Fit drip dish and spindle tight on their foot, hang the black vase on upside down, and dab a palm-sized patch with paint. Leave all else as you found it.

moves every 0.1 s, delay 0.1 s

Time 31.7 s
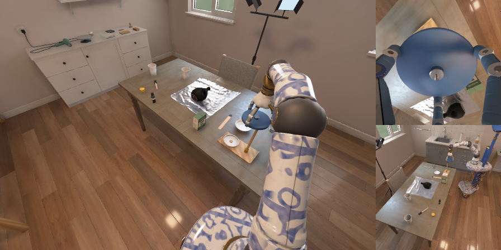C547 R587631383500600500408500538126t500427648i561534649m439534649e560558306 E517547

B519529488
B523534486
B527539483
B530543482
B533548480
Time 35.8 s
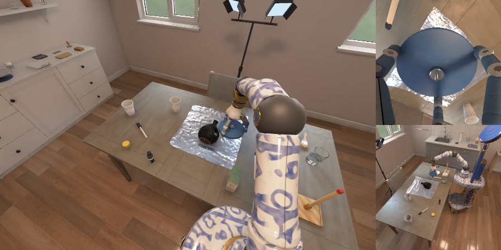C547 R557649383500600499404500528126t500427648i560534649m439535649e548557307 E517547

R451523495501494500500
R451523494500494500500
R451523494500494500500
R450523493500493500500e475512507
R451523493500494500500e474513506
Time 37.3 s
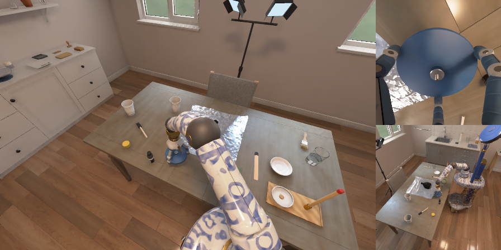C547 R482698374501600500400501497126t500427648i560535649m439535649e510585317 E517547

R499511499
R501506499
R501501500
R501497500
hold
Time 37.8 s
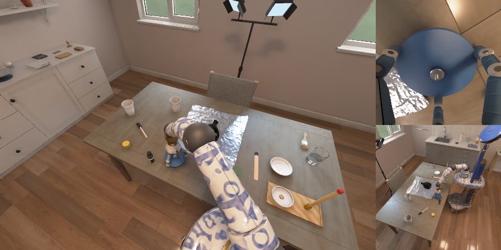C547 R481705373501600500400501497126t500427648i560535649m439535649e509589318 E517547

hold
R500494499
hold
R500493498
hold
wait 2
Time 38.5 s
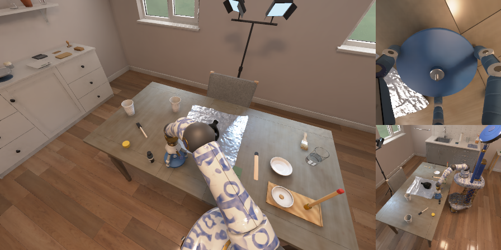C547 R481705373501600500400501497126t500427648i560535649m439535649e509588318 E517547

hold
R501495500
R501496500
R500498499
R500500499
R500501499
R501500499
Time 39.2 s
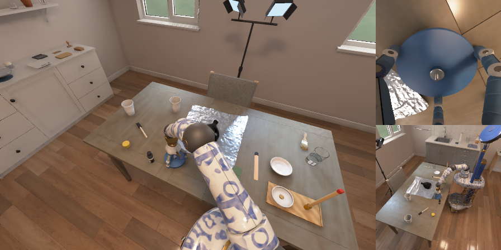C547 R481707373501600500400501497126t500427648i560535649m439535649e509590319 E517547

R500500499
R500501499
R500495500500500500500
hold
hold
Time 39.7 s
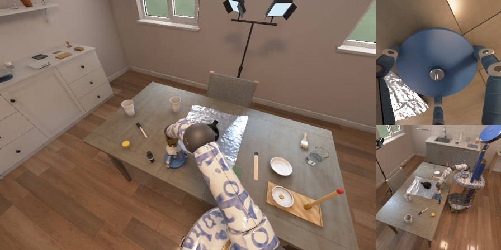C547 R481707373500600500400500497126t500427648i560534649m439535649e509590319 E517547

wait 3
R500500499t500524503i469483501m531482501
Rt500509502i488494502m512493502
R501499499t500499500i501500500m499500500
Rt500499500i501501500m499501500
Rt500499500i501501500m499501500
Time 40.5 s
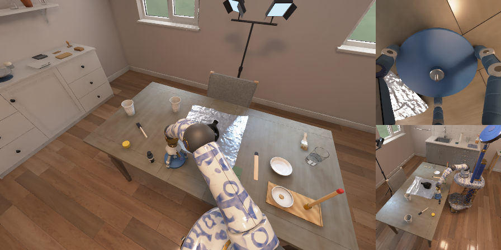C547 R481707373500600500400500497131t500424648i562536648m436536648e509590319 E517547

Rt500498500i502501501m499501501
Rt500495500i504502501m497502501
Rt500493499i506503499m495503499
Rt500495499i505503498
Rt500498499i504502498m497502498
Ri503502499m497502499
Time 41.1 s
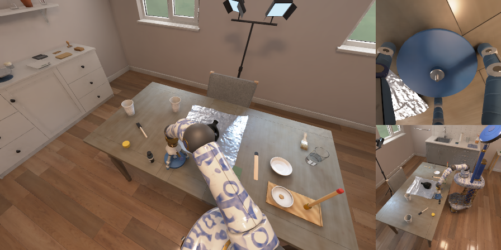C547 R481707373500600500400500497142t500418647i569540648m431539648e509590319 E517547

Ri502501499
hold
R500499500
R500498500
R500493500
R501486500
R506477499
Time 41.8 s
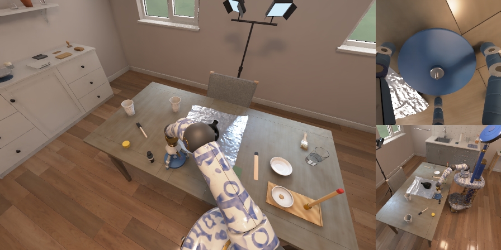C547 R481704373500600500400500497142t500418646i571541647m429541647e509588319 E517547

R513469497500501500500t500503500i498499500m502499500
R525464494499503500500t500509500i493496500m507496500
R535463492499504500500t500513500i490494500m510494500
R545465490499504500500t500511500i490495500m509495499
R552466488499505500500t500502501i498499501m501500501
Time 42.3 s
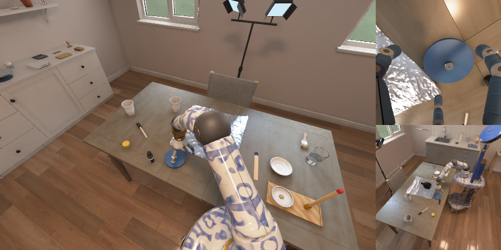C547 R496686370499600500400499502125t500430647i561535647m439535647e520570313 E517547

R555469486499507500500t500508502i487493502m513493502
R557471484499508499500t500498500i498499500m503499500
R558474483499508499500t500500499m500500499
R559477482499508500500t500498499i502501499m497502499e525475479
R559481481499509500500t500511501i486492501m513492501e524478479
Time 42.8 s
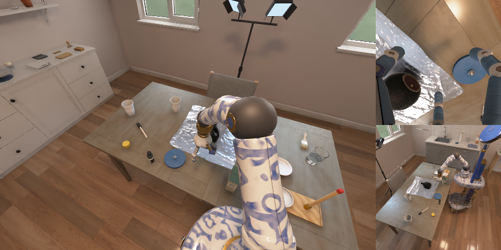C547 R526672361499600500401499516119t500431647i557533647m442534648e535553303 E517547

R559484480500510499500t500501500i501501499m499500499
R559488478500510499500t500500499m498501499
R560491477499510500500m493504498
R560495476499510500500t500498499
R559499476499510499500
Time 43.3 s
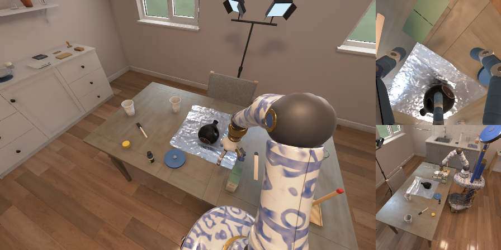C547 R558666349499600501406499535117t500433646i557533647m442533647e549545292 E517547

R558503475499511499500
R558506473500511500500
R557510473500510500500
R556514472500509499500
R555518472500509499500e524508503
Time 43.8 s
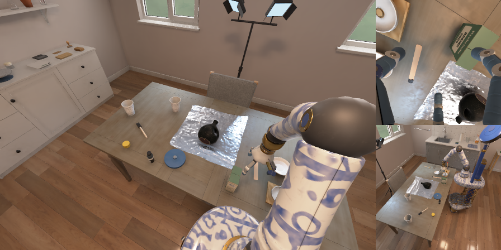C547 R589670334499600501414499552118t500433646i558534647m442533647e563545289 E517547

R553520471499509499500
R552523471499508499500
R549527472500507499500
R542530475500506499500
R534531479500505499500
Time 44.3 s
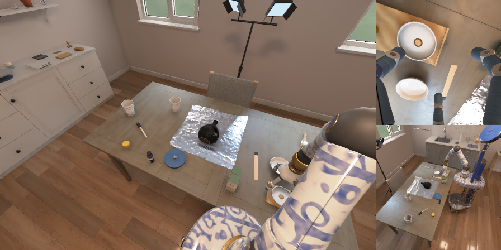C547 R616684318499600500423499563118t500433646i558534647m442533647e580553291 E517547

R523528485500503499500
R513525491500502499500
R506518496
R501510499
R499504500
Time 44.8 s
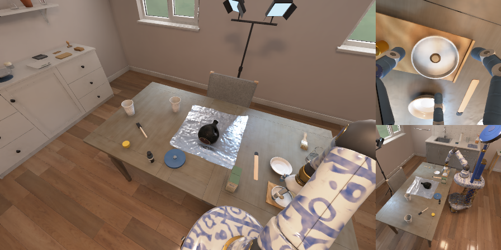C547 R623695313500600500425500566118t500433646i558534647m442533647e590561293 E517547

hold
R500500500
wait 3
R500500501
R500501501
hold
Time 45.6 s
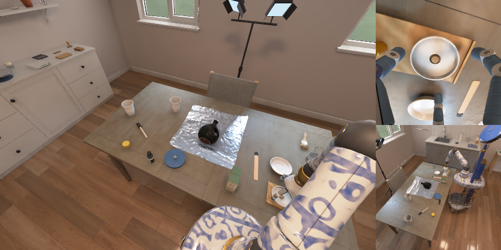C547 R623696314500600500425500566118t500433646i558534647m442533647e590561293 E517547

hold
hold
R500502500
R501504500
R502508500
R502512499
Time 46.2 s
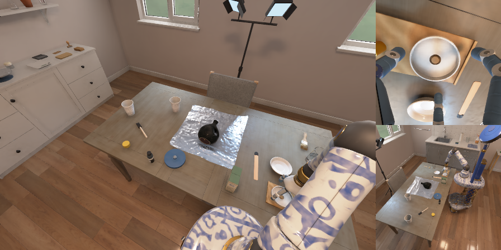C547 R623697314500600500425500566118t500433646i558534647m442533647e591562294 E517547

R502514499
R502514500
R501512500
R500509499
R500506500
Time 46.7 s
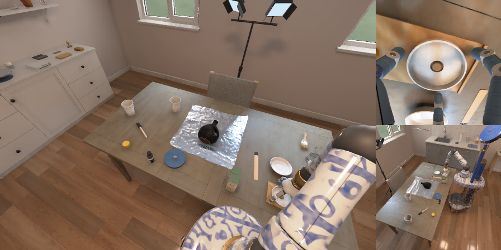C547 R624705313500600500425500566118t500433646i558534647m442533647e595568296 E517547

R500503500
R500501500
hold
Rt500506500i497498500m503498500
Rt500511500i493495500m507496500
Rt500514500i489494500m511494500
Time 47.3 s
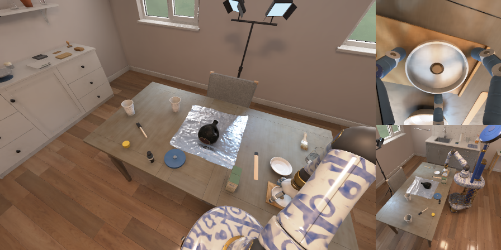C547 R624706313500600500425500566114t500435646i556533646m443533646e595568296 E517547

Rt500509500i490494500m510494500
Ri495497500m505497500
Rt500497501i494496501m506496501
Rt500507501i482490499m518490499
Rt500517499i471484496m529484496
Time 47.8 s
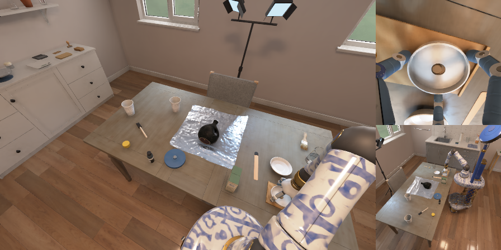C547 R624706313500600500425501566099t500442647i550527647m450527647e595568296 E517547

Rt500521498i469484495m531484495
Ri470485495m530485495
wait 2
R500497500
R500493500
R498486501500499500500
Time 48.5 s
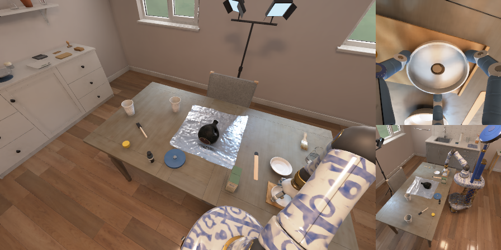C547 R624705313500600500425500566097t500443647i549527647m451527647e595568296 E517547

R495479503500498500500t500518499i472485496m529486496
R487472508500495500500
R479465514500491500500
R469462521500487501500e465473498
R461462526500483501500e461475498
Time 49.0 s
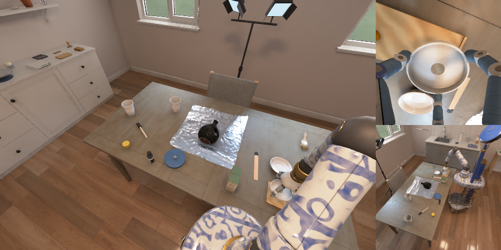C547 R615688320500600500417500555097t500443647i549527647m451527647e582556293 E517547

R456466530500480500500e463479497
R453470531500479500500
R451475532499478500500
R449478532499477500500
R447482531500476501500
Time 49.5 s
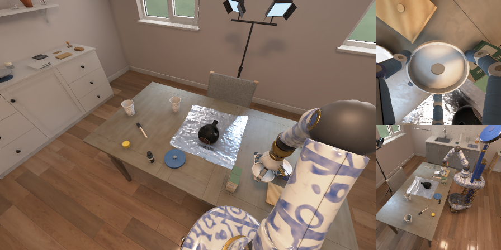C547 R592674335501600500403501523097t500443647i549527647m451527647e567548292 E517547

R445485530500476501500
R444489528500476501500
R443493527500476501500m528485496
R442497527501476500500
R441500526501476500500
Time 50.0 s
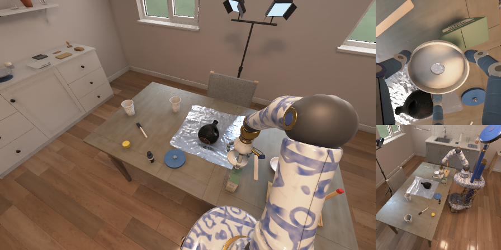C547 R562668351500600499402500478097t500443647i549527647m451527647e556547294 E517547

R440503524500477501500e478511516
R440506522500477501500
R439509520501478501500
R439512518501479501500
R440515516501480501500
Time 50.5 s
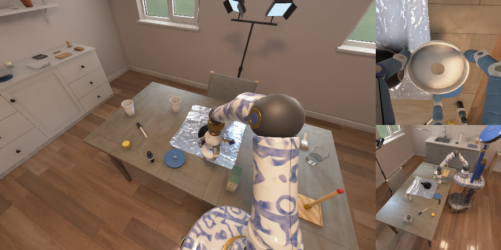C547 R529671364500600500421500439097t500443647i549527647m451527647e544553303 E517547

R440518514500481500500
R441520512500482500500
R442523511501483501500
R444527510501484501500
R450529508501486501500e469534514
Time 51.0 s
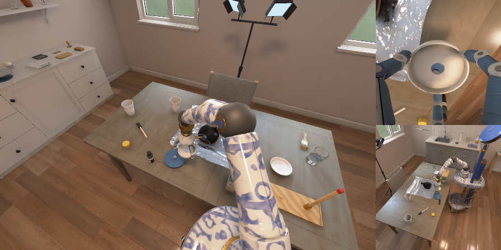C547 R494684371501600499449500414097t500443647i549527647m451527647e527571317 E517547

R459529506501490501500
R472525504501493501500
R485518503
R495510501
R499504500i473485496
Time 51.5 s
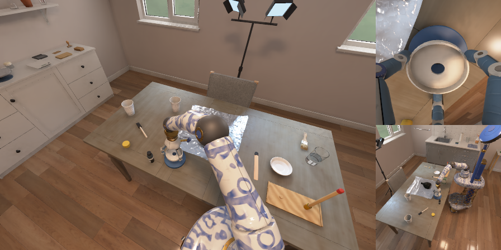C547 R481695373500600500459500409097t500443647i549527647m451527647e518583320 E517547

hold
hold
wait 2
R500500500
R501502500
R502504500
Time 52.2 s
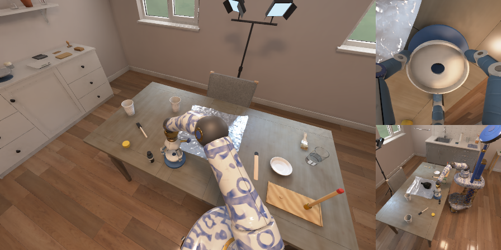C547 R481696374500600500459500409097t500443647i549526647m451527647e518583320 E517547

R502505499
R501505499
R501505500
R501505500
R501505500
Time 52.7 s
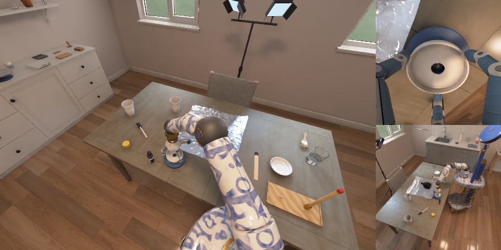C547 R481699373500600500459500409097t500443647i549526647m451527647e518585321 E517547

R500505500
R500505500
R500505499
R500505499
R500506500
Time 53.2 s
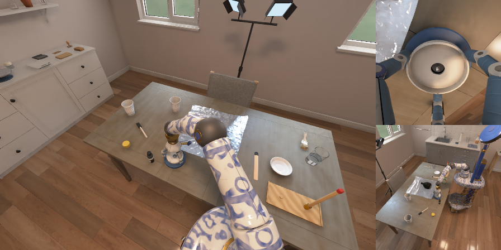C547 R481701373500600500459500409097t500443647i549526647m451527647e517587322 E517547

R501506500
R501505500i473485496m527485496
R500504500
hold
R500501500
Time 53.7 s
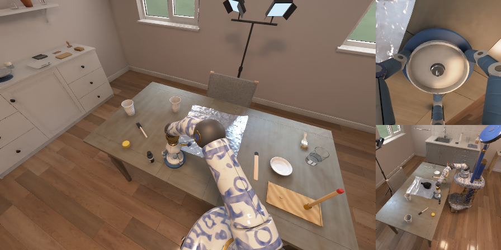C547 R481704373500600500459500409097t500443647i549526647m451527647e517589322 E517547

R500500500
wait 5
Rt500511500i484490499m516491499
Rt500502500i497498500m503498500
Rt500499500i501500500m499500500
Rt500499500i501501500m499501500
Rt500498500i501501500m499501500
Rt500498500i502501500m498501500
Rt500493500i506504500m494504500
Rt500495500i505504500m495504500
hold
